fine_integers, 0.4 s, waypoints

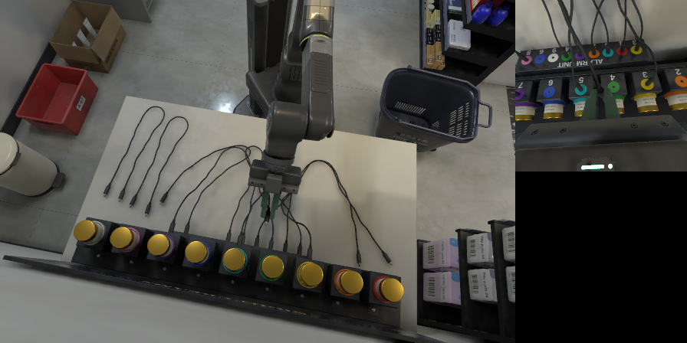R 541 -395 188, 55 -44 -71, 63 78 0, 10. Base. Camera 662 -495 882, -30 17 -94, 47 88 1
54080,-39526,18825,7914,22490,-3279,1031,0,0,0

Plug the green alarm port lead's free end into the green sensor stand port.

58579,-39354,16385,7882,22453,-3244,0,6,2,-1
